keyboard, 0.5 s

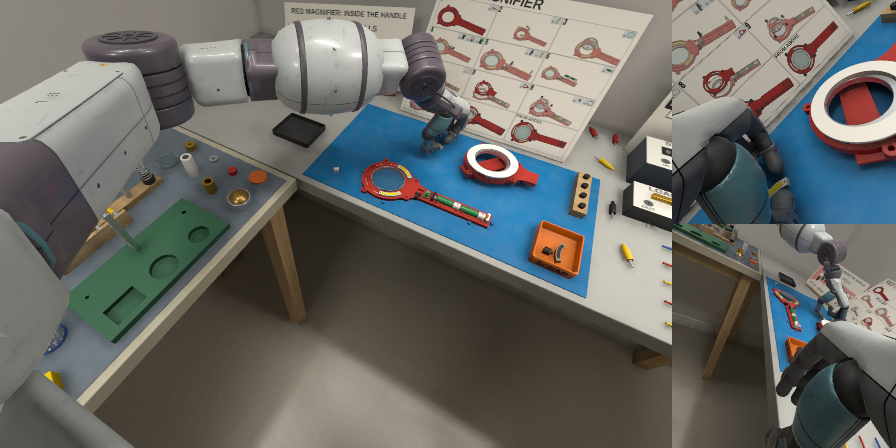R 519 433 106, -17 98 10, -62 -18 76, 38, tips 21 29 153, 30 87 155, 6 87 154. L 253 497 608, 0 100 1, -80 1 -61, 11, tips 24 -36 133, 26 -80 135, 9 -54 93. Base. Camera 501, 0 80 60, 100 0 0

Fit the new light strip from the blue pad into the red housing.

L> x8 thumb 0 -3 0 index 0 7 0
